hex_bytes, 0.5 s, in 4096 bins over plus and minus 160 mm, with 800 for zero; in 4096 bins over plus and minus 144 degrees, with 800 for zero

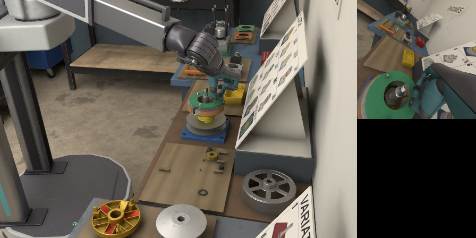R 112 543 1069, 2 100 2, 61 -3 79, 0, tips 18 35 104, 19 60 104, 7 33 70, -8 28 65, -17 31 56. Base. Camera 660, -2 50 87, 100 4 0

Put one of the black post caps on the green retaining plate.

7F97FD84F800800800FF0800800800800800800800800800800800800800800800800800800
